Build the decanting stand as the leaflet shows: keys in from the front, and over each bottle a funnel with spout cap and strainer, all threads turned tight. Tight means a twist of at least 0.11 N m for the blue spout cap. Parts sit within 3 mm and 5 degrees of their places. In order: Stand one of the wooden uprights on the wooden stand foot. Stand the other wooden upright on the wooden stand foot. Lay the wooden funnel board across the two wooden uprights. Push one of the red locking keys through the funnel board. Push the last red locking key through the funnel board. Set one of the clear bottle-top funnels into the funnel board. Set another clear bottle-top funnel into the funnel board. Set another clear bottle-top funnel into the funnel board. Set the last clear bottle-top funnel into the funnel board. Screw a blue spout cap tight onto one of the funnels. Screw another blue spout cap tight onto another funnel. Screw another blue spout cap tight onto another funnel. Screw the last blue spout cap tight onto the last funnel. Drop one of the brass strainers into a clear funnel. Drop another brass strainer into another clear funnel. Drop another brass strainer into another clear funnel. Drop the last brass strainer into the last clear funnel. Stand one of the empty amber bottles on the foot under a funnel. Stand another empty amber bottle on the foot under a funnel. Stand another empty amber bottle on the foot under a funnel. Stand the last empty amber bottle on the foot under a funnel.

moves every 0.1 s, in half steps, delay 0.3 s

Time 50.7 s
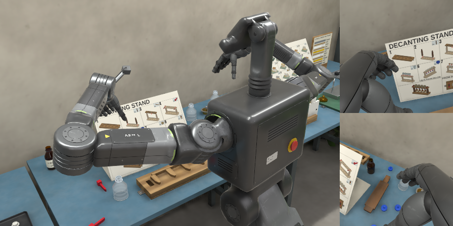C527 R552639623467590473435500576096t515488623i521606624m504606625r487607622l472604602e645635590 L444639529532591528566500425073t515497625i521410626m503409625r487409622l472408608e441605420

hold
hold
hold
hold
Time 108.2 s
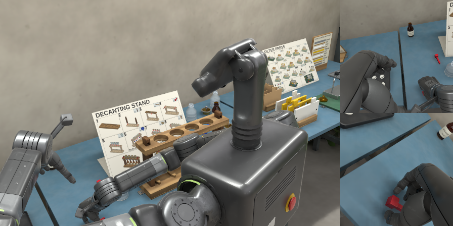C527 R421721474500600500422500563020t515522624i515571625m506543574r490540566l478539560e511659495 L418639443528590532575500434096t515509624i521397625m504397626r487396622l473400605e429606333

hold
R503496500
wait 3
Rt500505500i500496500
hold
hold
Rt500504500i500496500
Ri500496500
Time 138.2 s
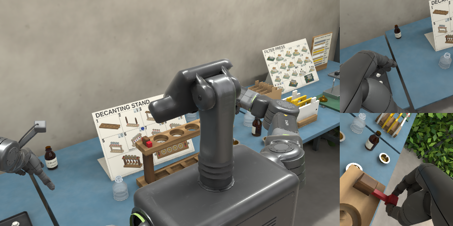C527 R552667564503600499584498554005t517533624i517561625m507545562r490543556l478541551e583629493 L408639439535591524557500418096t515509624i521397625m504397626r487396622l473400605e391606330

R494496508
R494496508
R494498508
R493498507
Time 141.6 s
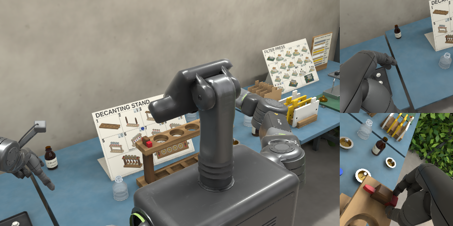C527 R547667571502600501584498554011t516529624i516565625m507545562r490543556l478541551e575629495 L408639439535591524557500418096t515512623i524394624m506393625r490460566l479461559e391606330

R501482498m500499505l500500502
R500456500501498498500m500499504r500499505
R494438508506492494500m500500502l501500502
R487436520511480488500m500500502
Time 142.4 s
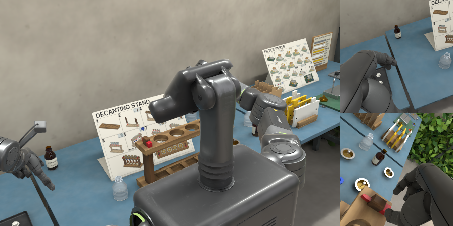C527 R546655574507600506578490562016t515525624i515569626m506543574r490540566l479539558e573625496 L408639439535591524557500418096t515512623i524394624m506393625r490460566l479461559e391606330

R481460535518470481500e501484498
R482460534518468481500
R481462533518470481500
R480462530516470480500
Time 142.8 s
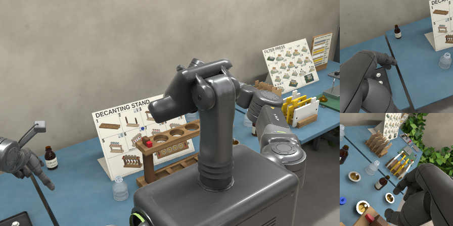C527 R542647582519596521561472574016t515525624i515569626m507543574r490540566l479539559e571622496 L408639439535591524557500418096t515512623i524394624m506393625r490460566l479461559e391606330

R477462528517470478500
R476460525517472478500
R473460523517472475500
R472460517517474475500
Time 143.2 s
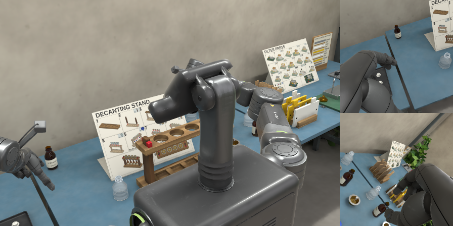C527 R537639590526589536538456581016t515525624i515569626m507543574r490540566l479539559e571620496 L408639439535591524557500418096t515512623i524394624m506393625r490460566l479461559e391607330

R469460513516474472500
R469460510516476472500
R467460509516476472500
R467460509516476472500
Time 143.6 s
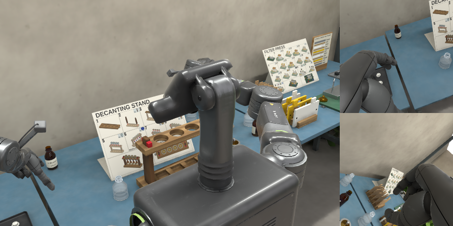C527 R532631595532579552513442580016t515525624i515569626m507543574r490540566l479539559e571618496 L408639439535591524557500418096t515512623i524394624m506393625r490460566l479461559e391607330

R466460508514476471500e498484499
R466460508514476471500
R467460507514476471500
R468464505514476471500
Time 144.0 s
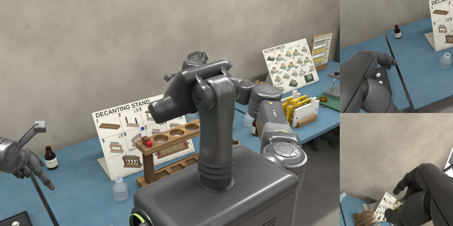C527 R525623598537565566487433573016t515525624i515569626m507543574r490540566l479539559e570617496 L408639439535591524557500418096t515512623i524394624m506393625r490460566l479461559e391607330

R467464502516478472500
R466466501517478471500
R465470498516478470500
R465472495516480470500
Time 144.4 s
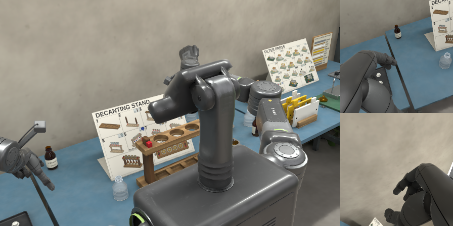C527 R518615600537550578461432562016t515525624i515569626m507543574r490540566l479539559e570614496 L408639439535591524557500418096t515512623i524394624m506393625r490460566l479461559e391607330

R464472493517482468500
R462476489517482468500e499486497
R461478486517482468500
R462480484516482470500
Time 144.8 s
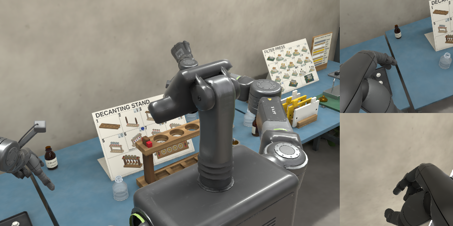C527 R510608600534532588439437547016t515525624i515569626m507543574r490540566l479539559e570613496 L408639439535591524557500418096t515512623i524394624m506393625r490460566l479461559e391607330

R462480484517482468500
R462480484517482468500
R462482484517484468500
R462480484517484468500
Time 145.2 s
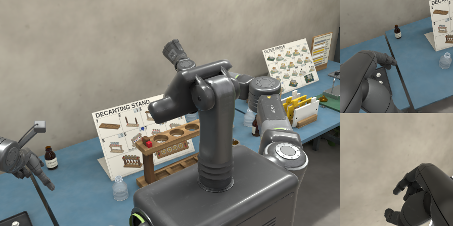C527 R501603598528514595420448531016t515525624i515569626m507543574r490540566l479539559e569610495 L408639439535591524557500418096t515512623i524394624m506393625r490460566l479461559e391607330

R464480486517482468500
R467482485517482468500
R466488482517484468500
R465490481517484468500e493488500
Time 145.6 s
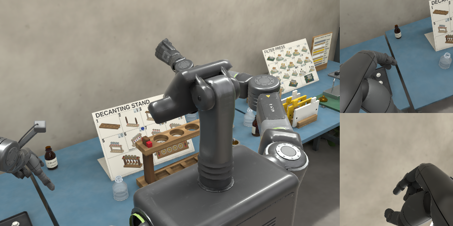C527 R493599595517497598407466515016t515525624i515569626m507543574r490540566l479539559e569609495 L408639439535591524557500418096t515512623i524394624m506393625r490460566l479461559e391607330

R466490479518484469500e497488498
R468492479518484469500
R470500477517484468500
R470500477517486468500
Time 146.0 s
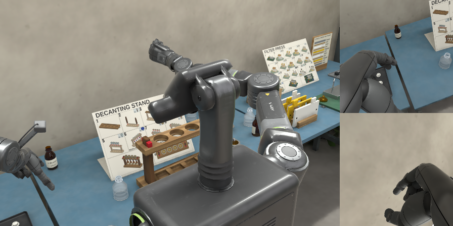C527 R484596592503482598401488501016t515525624i515569626m507543574r490540566l479539559e568607495 L408639439535591524557500418096t515512623i524394624m506393625r490460566l479461559e391606330

R470502477519486467500
R471504476518484469500
R479506481514488476500
hold
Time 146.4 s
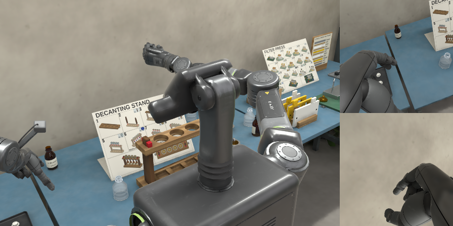C527 R477596588488471595401511491016t515525624i515569626m507543574r490540566l479539559e568605495 L408639439535591524557500418096t515512623i524394624m506393625r490460566l479461559e391606329

hold
hold
hold
hold
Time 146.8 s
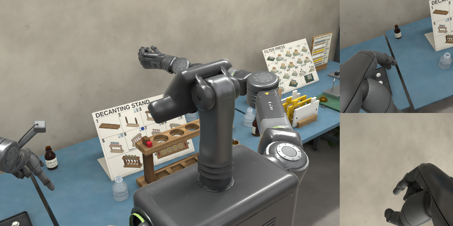C527 R473597585477466591404526486016t515525624i515569626m507543574r490540566l479539559e568606495 L408639439535591524557500418096t515512623i524394624m506393625r490460566l479461559e391606329

R504498498
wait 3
R493502488507494486500
R485508480515488474500
R482514476519484467500
R484518477517484468500
R488518478517484468500
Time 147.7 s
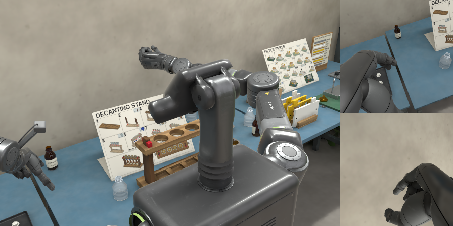C527 R472597584475465590405529485016t515525624i515569626m507543574r490540566l479539559e568606495 L408639439535591524557500418096t515512623i524394624m506393625r490460566l479461559e391606329

R491520477518484466500
R494524479518484466500
R497524479518484469500
R499528480517484468500
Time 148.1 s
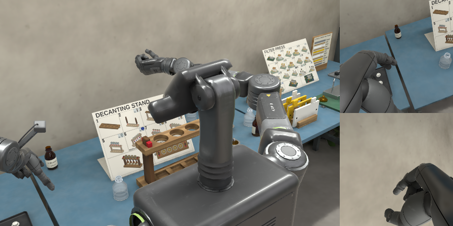C527 R468601579456462582417552480016t515525624i515569626m507543574r490540566l479539559e569609495 L408639439535591524557500418096t515512623i524394624m506393625r490460566l479461559e391606329

R497528479517484468500
R497526479517484468500
R497526479517484468500
R497526479517484468500
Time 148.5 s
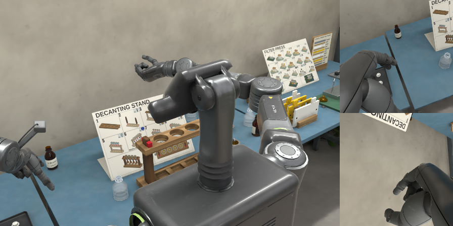C527 R466607575439464571434572479016t515525624i515569626m507543574r490540566l479539559e570611495 L408639439535591524557500418096t515512623i524394624m506393625r490460566l479461559e391606329

R497526479517484468500
R497526479518484466500
R496524481517484468500
R496526481517484468500
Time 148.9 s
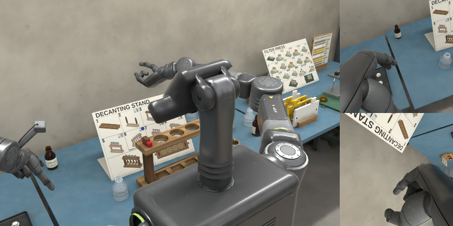C527 R465613570424472559455587483016t515525624i515569626m507543574r490540566l479539559e570610495 L408639439535591524557500418096t515512623i524394624m506393625r490460566l479461559e391606330

R496526481517484468500
R501524481517484468500
R505524482517484468500
R511524483515484467500
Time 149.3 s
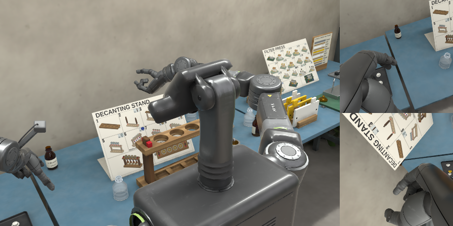C527 R463620566413485546478597490016t515525624i515569626m507543574r490540566l479539559e569608495 L408639439535591524557500418096t515512623i524394624m506393625r490460566l479461559e391606330

R516524484513484466500
R522524488513484466500
R527524489512484465500
R532524492511484466500
